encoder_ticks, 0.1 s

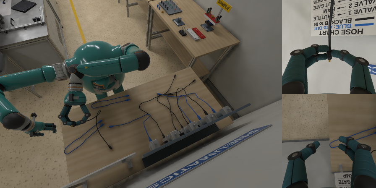R joints -16 105 45 116 108 -94 -58, 345 -420 176, 1 0 -100, 0 100 0, 50, tips 0 -34 146, 12 33 147, -12 33 147. L joints 140 30 -73 101 56 -82 -1, 478 -172 429, 87 -33 -36, 36 93 1, 6, tips 0 13 129, 12 -9 130, -12 -10 130. Torso joints 448. Base. Camera 709 23 974, -42 20 -88, 40 92 2
1860,3240,2563,3365,3274,982,1383,50,0,-34,146,12,33,147,-12,33,147,3645,2391,1214,3203,2690,1113,2032,6,0,13,129,12,-9,130,-12,-10,130,448,0,0,2048

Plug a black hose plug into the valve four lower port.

1860,3241,2563,3364,3274,982,1383,50,0,-34,146,12,33,147,-12,33,147,3655,2411,1182,3265,2499,1113,2113,0,0,0,120,12,2,123,-12,1,124,448,0,0,2048
